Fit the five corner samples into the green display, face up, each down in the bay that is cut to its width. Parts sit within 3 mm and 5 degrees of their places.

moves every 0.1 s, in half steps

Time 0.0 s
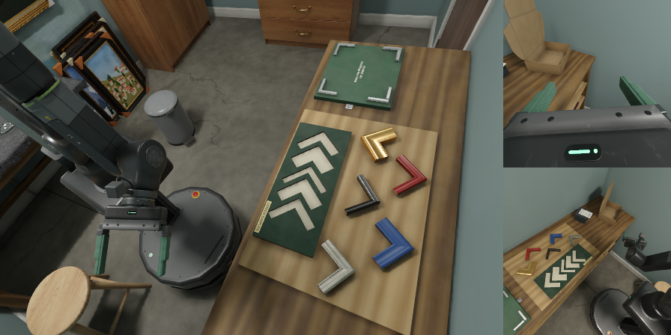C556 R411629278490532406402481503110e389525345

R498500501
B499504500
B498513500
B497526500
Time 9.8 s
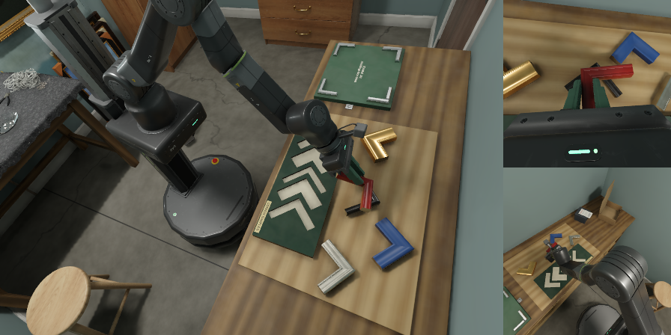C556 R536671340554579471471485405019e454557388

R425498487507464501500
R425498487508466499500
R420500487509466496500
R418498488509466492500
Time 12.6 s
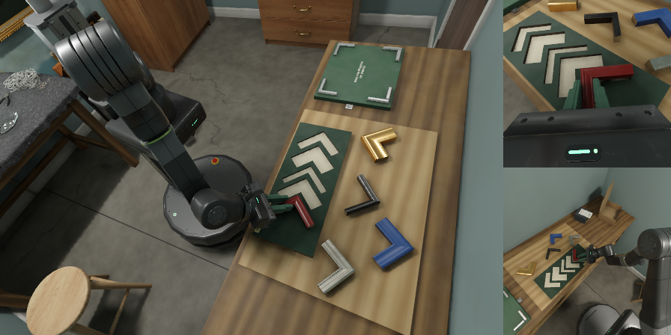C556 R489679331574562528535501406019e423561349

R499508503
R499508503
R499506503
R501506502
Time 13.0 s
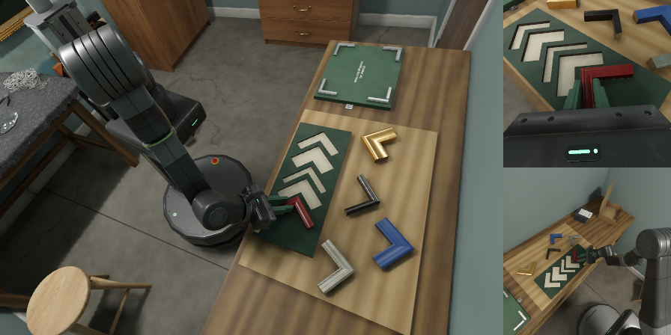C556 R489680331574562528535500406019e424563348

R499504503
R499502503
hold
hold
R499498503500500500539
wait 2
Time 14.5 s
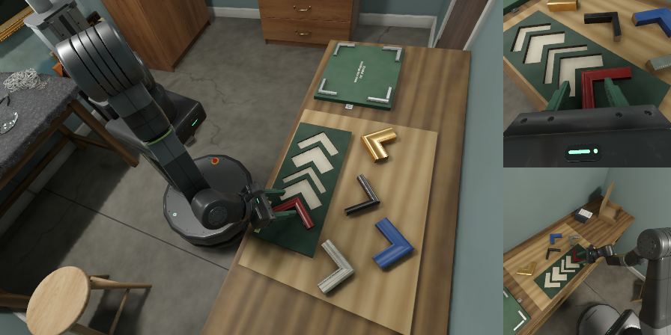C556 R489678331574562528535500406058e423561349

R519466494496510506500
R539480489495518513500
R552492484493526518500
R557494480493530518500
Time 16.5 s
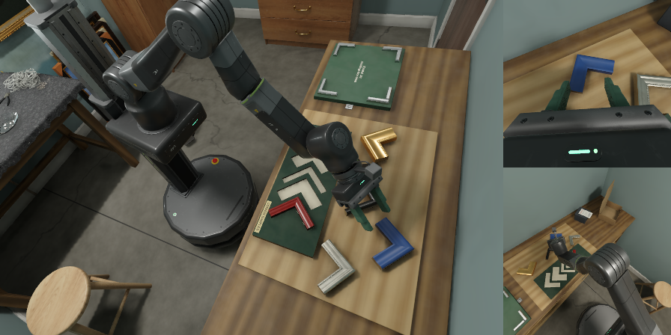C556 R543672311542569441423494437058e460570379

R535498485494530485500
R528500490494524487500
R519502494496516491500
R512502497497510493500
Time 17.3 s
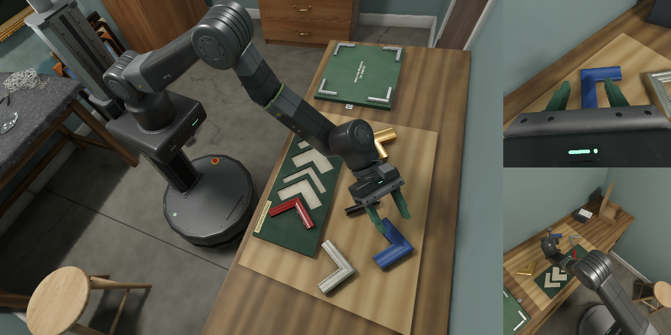C556 R551672308535562430411500455058e467580382

hold
hold
hold
R497498499
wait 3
R501508493
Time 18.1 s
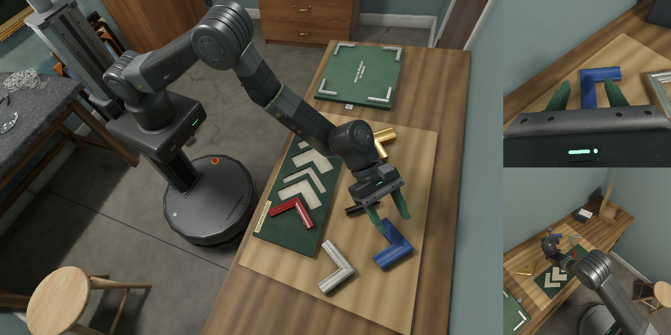C556 R551672308535562430411500455058e467580382

R503518488
R505528487
R504530489
R502532495
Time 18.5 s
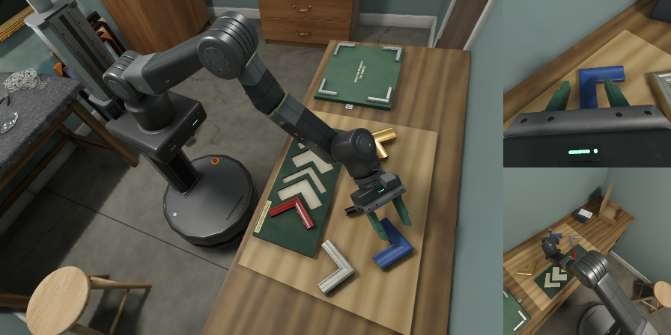C556 R552678305535562430411500455058e469586380

R499526498
R498520501
R498514501
R498506501
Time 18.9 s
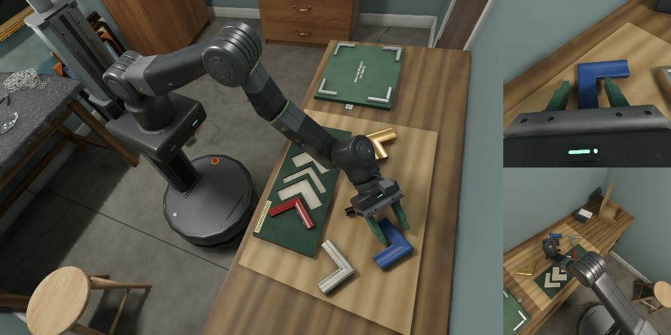C556 R553683305535562430411500455058e470589379

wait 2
R498498501500500500460
R498498501500500500460
R498498501499500498460
hold
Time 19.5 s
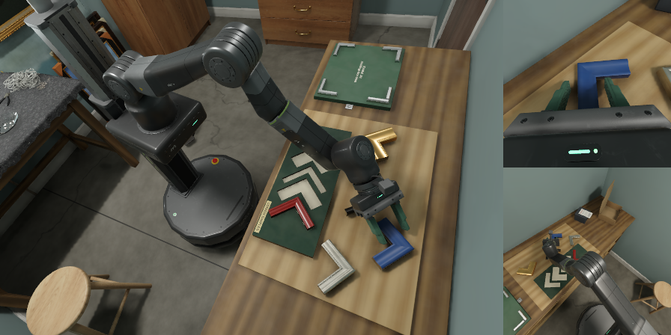C556 R553684305536561429411500455058e470590379

R496498502500500500500
hold
hold
R498498501500500500460
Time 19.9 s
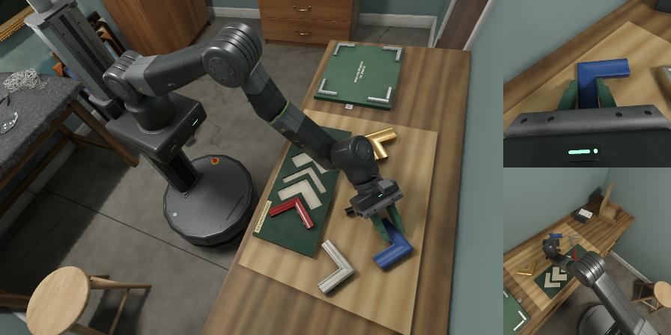C556 R553683305536561429411500455032e470589379

R498498501500500500490
R498500501500500500490
R498492501500500500490
R498478501
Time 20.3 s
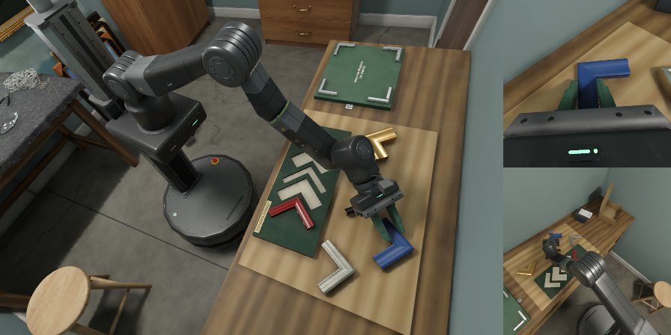C556 R553683305535562430411500455031e470589379

R493464503501496502500
R486458508502490504500
R476462515503482507500
R466474522504474514500
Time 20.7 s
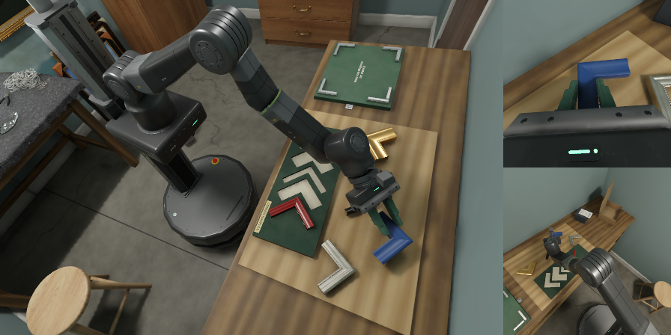C556 R549675307539564434416497446031e466580379

R459484527505470515500
R458490529506466515500
R456492528508466514500
R456492528507466512500
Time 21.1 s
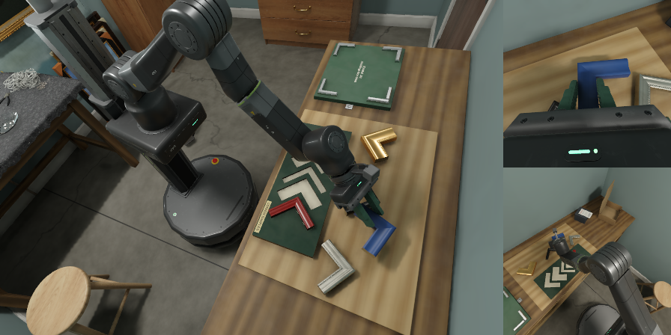C556 R540673313547572449433491426031e458569378

R455492531505464511500
R453494532504464509500
R456496530505468507500
R462498528506472504500e476476500
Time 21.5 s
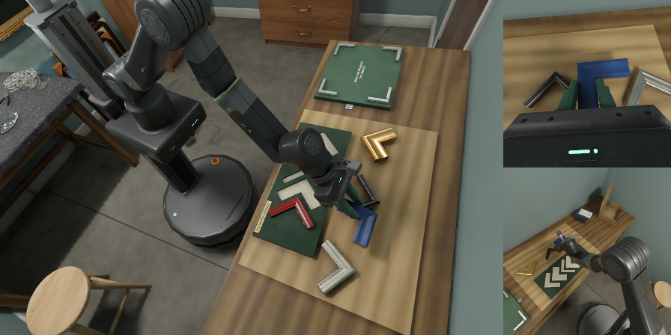C556 R531672319553577464454491412031e450560376

R465496524503474501500
R465496524503474501500
R456496530503470501500
R449498533504464500500
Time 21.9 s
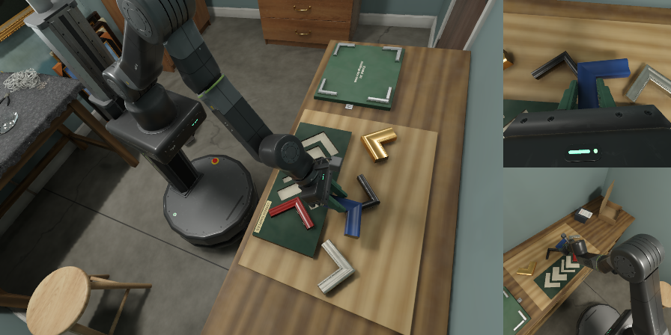C556 R523671325559578479475493404031e445556375

R448496536505462498500
R446498537505464496500
R446498537505464491500
R444498538504464489500
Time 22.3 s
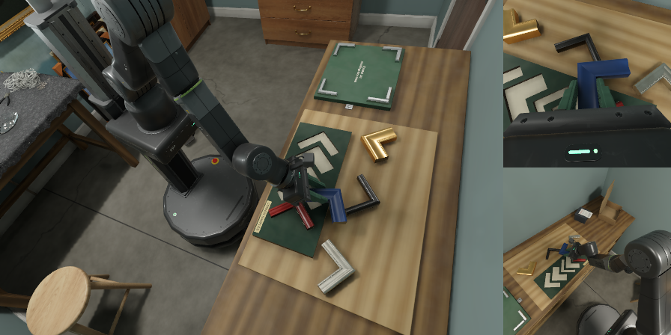C556 R511671333566575499502496400031e437552370

R444500538505466487500
R445500539505466487500
R443502540506468484500
R446506537507472482500
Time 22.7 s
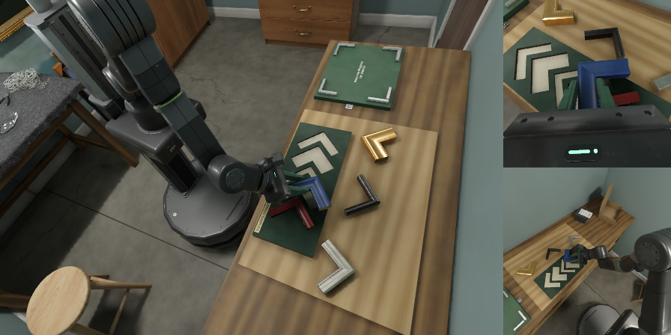C556 R499671341572567519526498404031e430552364

R456514530506478484500
R470524522506484489500
R485530511
R495526504
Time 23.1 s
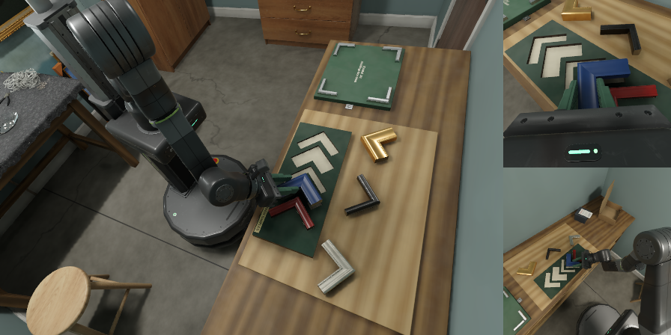C556 R494677344574561528535500406031e429557357

R499510503501500502500
hold
hold
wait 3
R502500504
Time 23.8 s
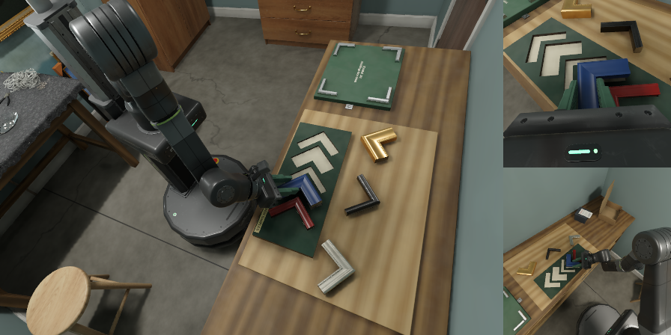C556 R494677345574561528535500406031e429558356

hold
hold
hold
R498500501
R498504501
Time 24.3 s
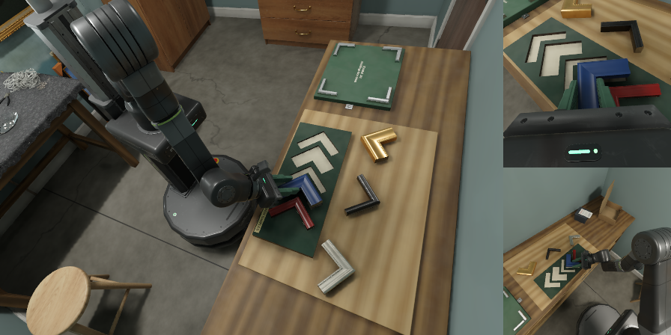C556 R494678345574561528535500406031e430558356

R498508501
R499508503
R499508503
R499508503
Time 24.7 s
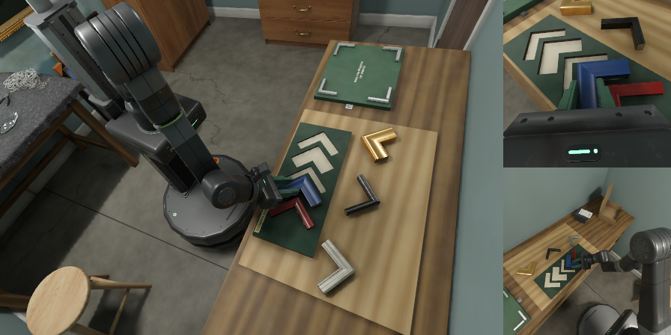C556 R494680345574561528535500406031e430560355

R498506501
R498506501
R499504503
R499502503
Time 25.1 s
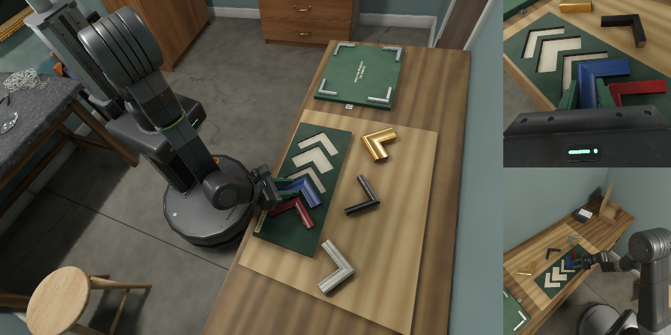C556 R494681345574561528535500406031e431561355

hold
hold
R501498502500502500510
R501498502500502500507
hold
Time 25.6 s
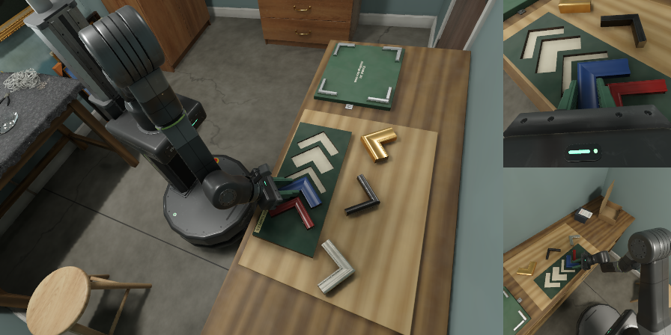C556 R494681345574561527534500406031e431561355

R498498501
hold
hold
R499496503
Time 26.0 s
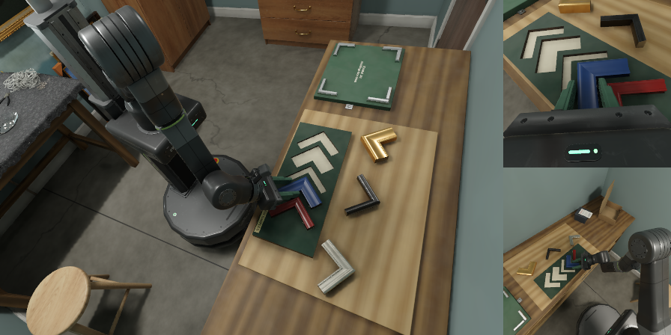C556 R494681345574561527534500406038e431561355

R499490503
R499480503
R498466501498500501500
R502462495499502503500
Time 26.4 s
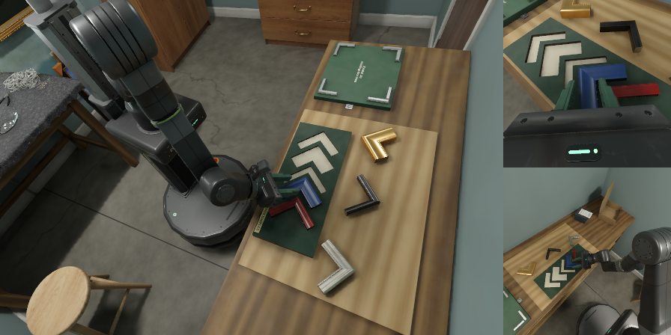C556 R494676344574562527534500406038e430558357

R506472484500508509500
R511486475499516518500
R515494469499522522500
R515496465499524522500
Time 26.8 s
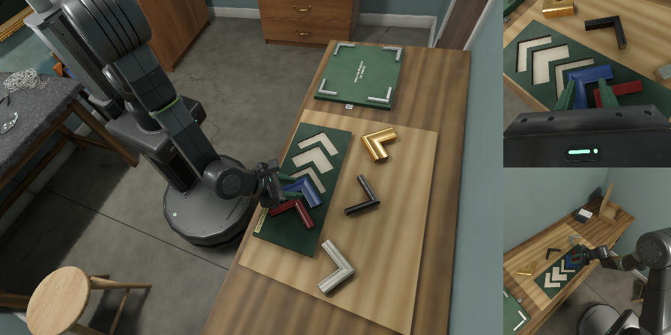C556 R497674338568571518522504402038e428553361

R514496463498526521500
R514496463497528519500
R514496463496530517500
R514496463496532515500
